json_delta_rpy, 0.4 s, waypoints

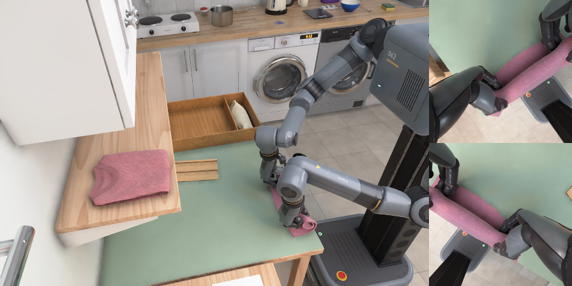R 457 -4 861, -74 2 -67, 67 0 -74, 8, tips 17 33 123, 25 58 124, 6 57 123, -14 43 57. L 451 160 861, -74 -5 -67, -67 -1 74, 9, tips 17 -34 123, 25 -60 124, 6 -59 123, -14 -43 57. Base. Camera 803 715 1699, -10 -76 -64, -98 17 -5

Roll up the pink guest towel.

{"right": {"position": {"x": 5.2, "y": 0.6, "z": -4.1}, "rotation": {"roll": 0.0, "pitch": 6.4, "yaw": 0.0}, "grip": 0.00, "thumb": {"thumb_x": 1.1, "thumb_y": 12.1, "thumb_z": -3.9}, "index": {"index_x": -0.7, "index_y": -3.8, "index_z": -1.1}, "middle": {"middle_x": 0.0, "middle_y": -3.7, "middle_z": -2.0}, "ring": {"ring_x": 0.1, "ring_y": 0.1, "ring_z": 0.0}}, "left": {"position": {"x": 6.1, "y": -0.3, "z": -3.8}, "rotation": {"roll": -0.3, "pitch": 6.5, "yaw": 0.3}, "grip": 0.00, "thumb": {"thumb_x": 1.1, "thumb_y": -13.4, "thumb_z": -4.2}, "index": {"index_x": 0.1, "index_y": 5.1, "index_z": -1.5}, "middle": {"middle_x": 0.0, "middle_y": 4.4, "middle_z": -1.9}, "ring": {"ring_x": 0.2, "ring_y": 0.8, "ring_z": 0.5}}, "base": {"forward": -0.2, "left": 0.0, "turn_left": 0.0}}
